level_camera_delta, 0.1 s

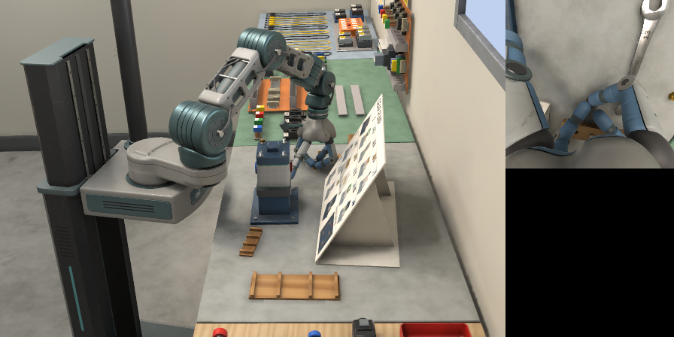R 137 907 1817, -6 99 -8, 62 10 78, 127, tips 0 -125 136, 10 0 138, 0 21 124, -11 0 138. Base. Camera 1713, -2 44 90, 100 5 0

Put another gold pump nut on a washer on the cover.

R497453496500490500500t500499499i493500501m500500500r507500501 B500500500
